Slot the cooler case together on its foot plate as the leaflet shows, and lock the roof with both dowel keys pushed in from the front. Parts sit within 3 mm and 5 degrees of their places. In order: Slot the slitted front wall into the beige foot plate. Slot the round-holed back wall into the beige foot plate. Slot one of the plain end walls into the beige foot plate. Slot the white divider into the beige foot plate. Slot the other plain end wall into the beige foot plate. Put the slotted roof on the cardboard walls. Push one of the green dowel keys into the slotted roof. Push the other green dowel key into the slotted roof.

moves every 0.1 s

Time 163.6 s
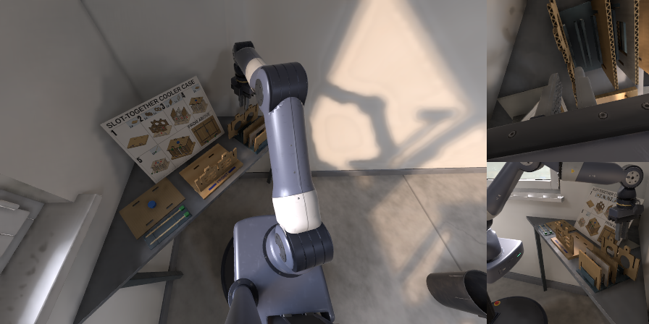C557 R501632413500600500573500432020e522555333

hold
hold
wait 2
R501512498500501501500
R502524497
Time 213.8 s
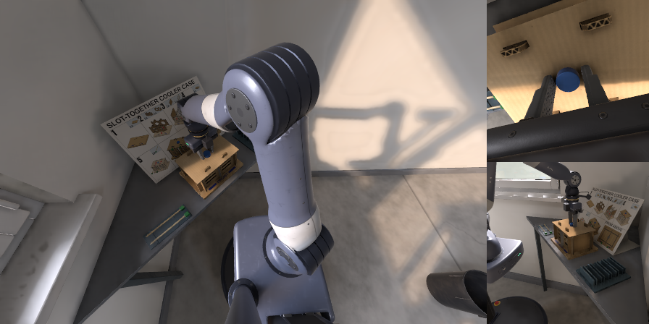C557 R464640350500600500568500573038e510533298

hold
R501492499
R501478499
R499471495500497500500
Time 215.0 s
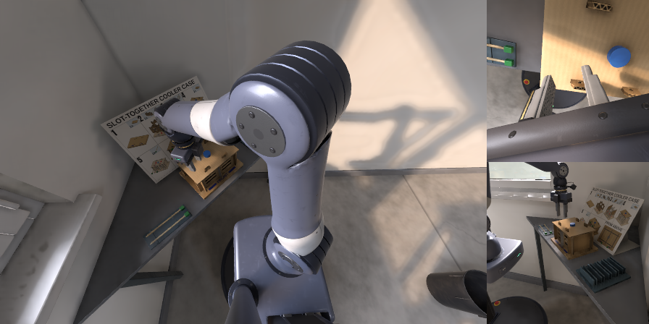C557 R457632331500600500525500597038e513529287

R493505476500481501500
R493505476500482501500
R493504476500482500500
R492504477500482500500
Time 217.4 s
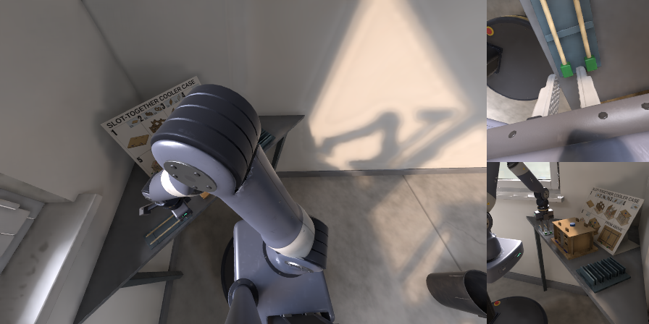C557 R446664297500600500431500572025e493536281

R501517499
R501513500
R501506500
hold
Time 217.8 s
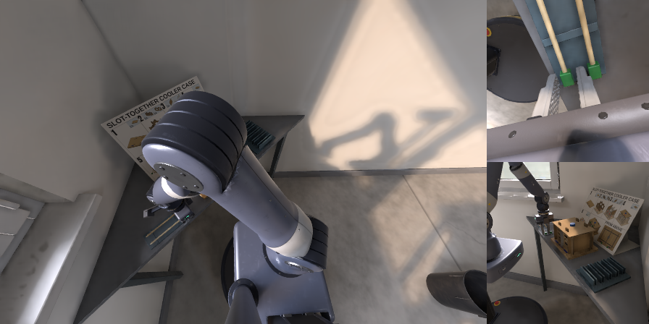C557 R446669297500600500431500572025e489539283

hold
R501499500500499500475
hold
hold
hold
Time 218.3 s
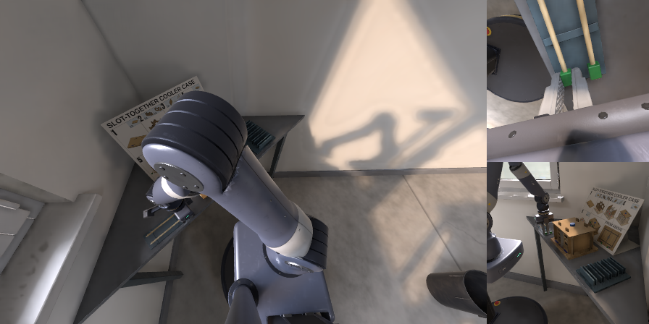C557 R446669297500600500430500572013e489539283

hold
hold
R502493500
R505480501500501500500
R512473503500505500500
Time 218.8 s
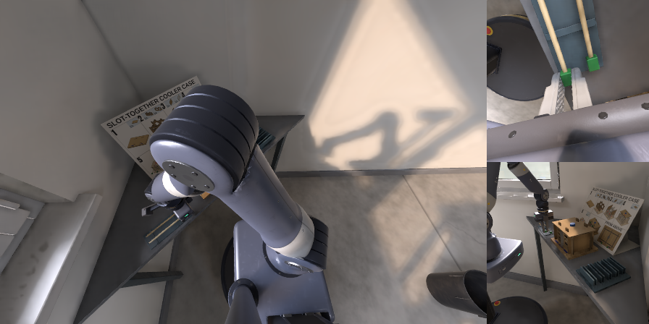C557 R447663297500600500431499573013e493537282

R521475505500512500500
R527478507500516500500
R530482507500518500500
R532483507500518500500
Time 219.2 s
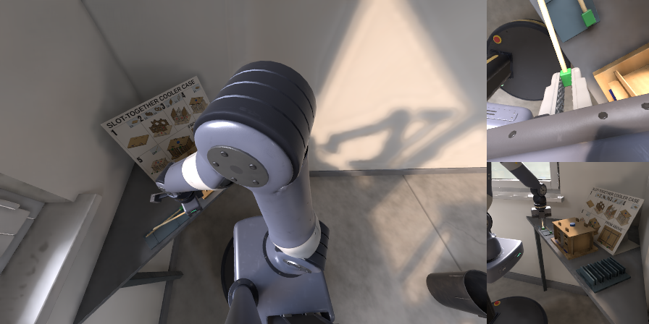C557 R459654300499600500451499587013e506530280

R532483508500518499500
R531483508500517499500
R530484508500517500500
R530484508500518500500
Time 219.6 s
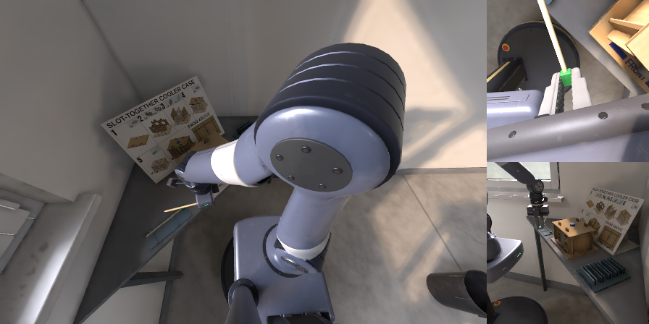C557 R470648303499600500473500596013e519525277

R531483508500518499500
R531483507500517499500
R531483507500517500500
R531483508500518500500
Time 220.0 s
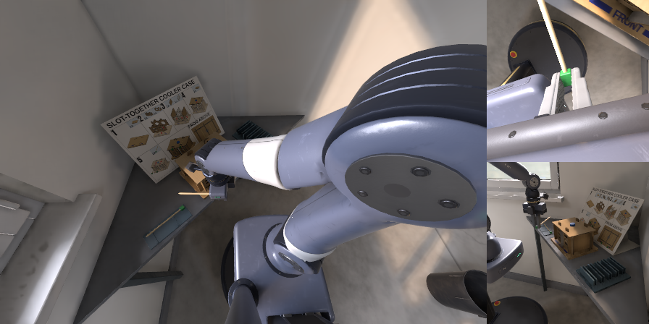C557 R485639307499600500503500600013e532523271

R532483508500518499500
R531484508500517499500
R531484508500517499500
R531483508501518499500
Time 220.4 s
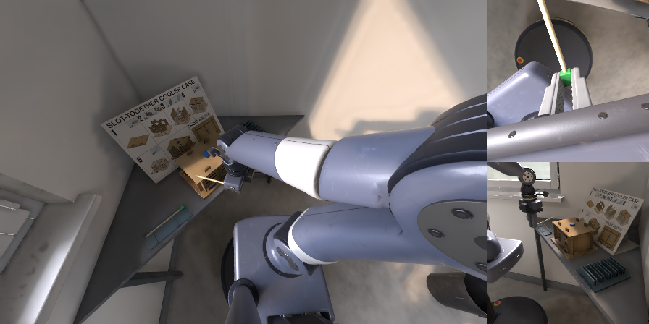C557 R497633311499600499527501596013e542523262

R531483508501518499500
R532488508500518500500
R533496509500518500500
R528509508500516499500
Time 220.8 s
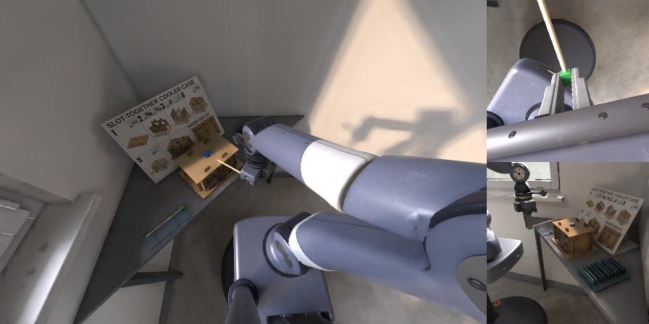C557 R512629315499600500555500584013e546524253

R520523506500514499500
R512528504500512499500
R505523501500509500500
R501514500501505500500
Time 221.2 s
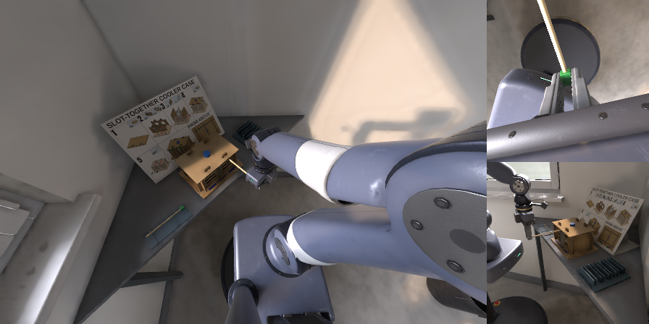C557 R517638316500600500567500574013e542523259

R500505500
hold
hold
R497501504499500500500
R494502508
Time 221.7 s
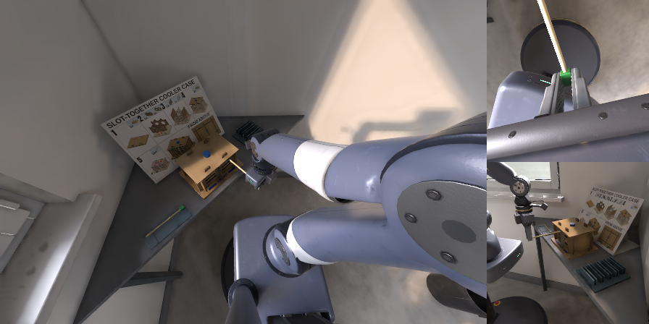C557 R516640317500600500568500573013e541523261

R493502509
R493501508
R493500507
R493500506
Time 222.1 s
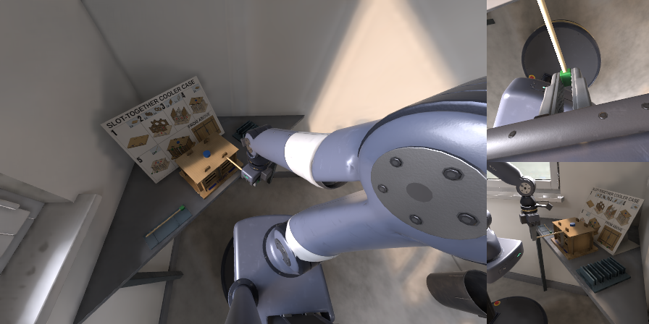C557 R513640320500600500568500573013e539522266

R493500506
R494500507
R494500507
R494500506
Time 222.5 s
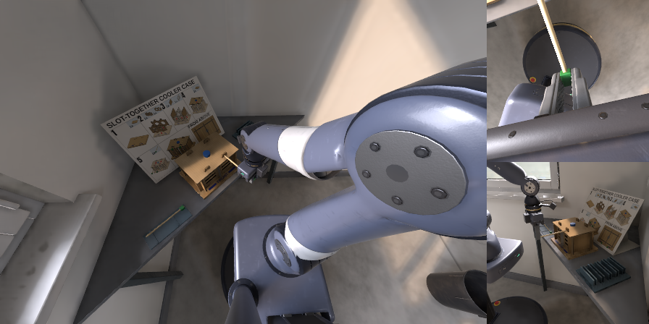C557 R510641323500600500568500573013e537523270

hold
hold
hold
hold
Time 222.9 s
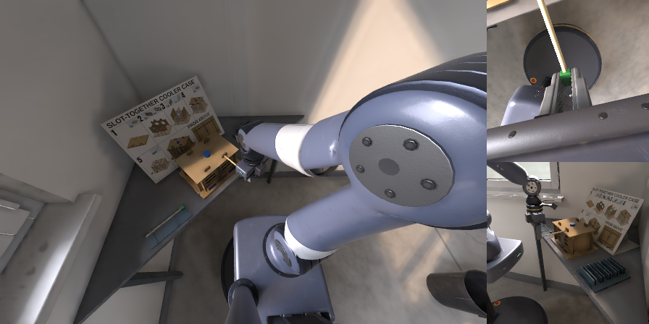C557 R509641324500600500568500573013e536523271

R492500508
R484500515
R481500518
R481499518
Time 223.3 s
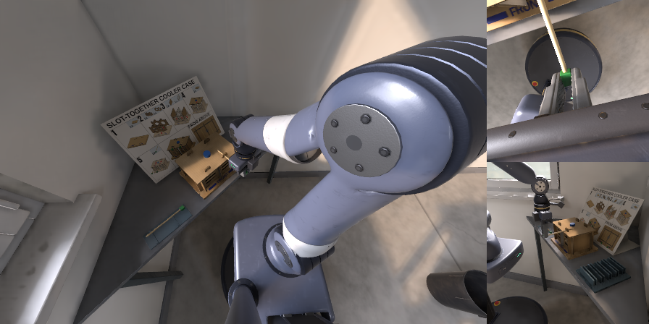C557 R502641330500600499568500573013e533523276

R481499518
R481500518
R483500517
R486500514
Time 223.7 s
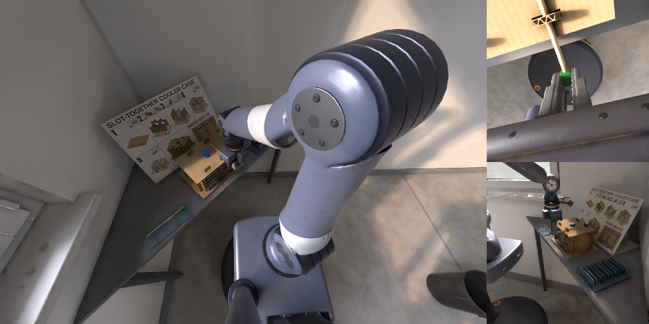C557 R494641337500600499568500573013e528525284

R489499510
R492499508
R493500507
R493500507
